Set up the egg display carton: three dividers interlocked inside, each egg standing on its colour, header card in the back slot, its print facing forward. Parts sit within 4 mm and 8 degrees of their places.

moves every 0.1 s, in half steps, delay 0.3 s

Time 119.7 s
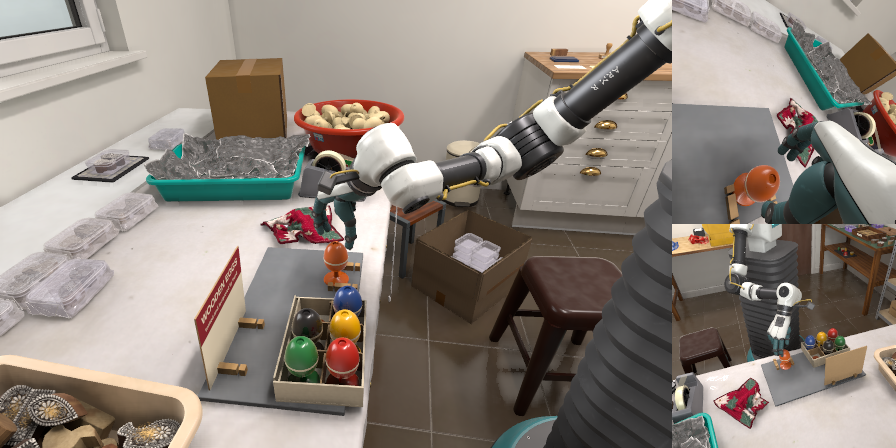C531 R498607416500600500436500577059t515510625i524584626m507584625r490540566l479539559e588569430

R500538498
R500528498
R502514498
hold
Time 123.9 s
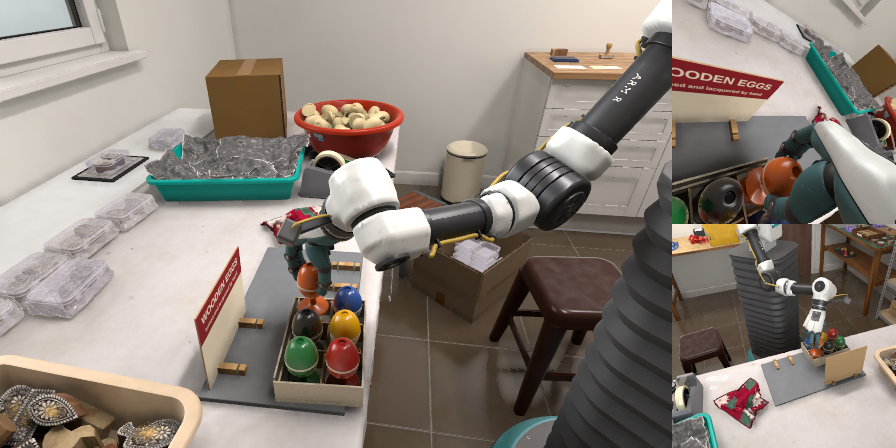C531 R488607382500600500436500577040t515518625i524572626m506573625r490542556l478542551e579571390

R502498500
R500502500
R500506500
R500508500
R502508500
R504508501
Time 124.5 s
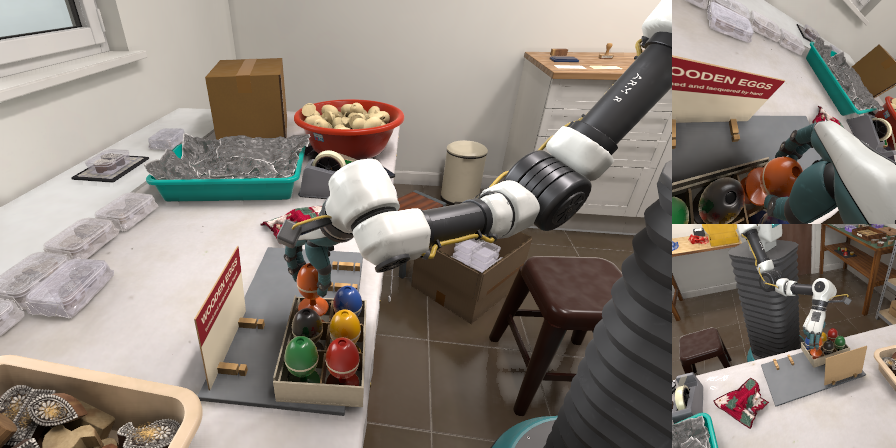C531 R488607382500600500436500577040t515518625i524572626m506573625r490542556l478542551e579571390

R504508499
R502508498
R502508498
R502508498
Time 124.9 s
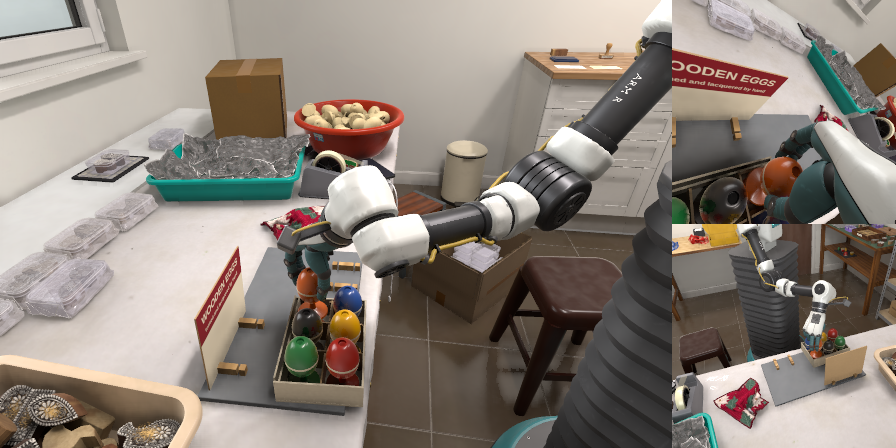C531 R488610382500600500436500577040t515518625i524572626m506573625r490542556l478542551e580571390

R502508498
R502508500
R502506500
R502508500
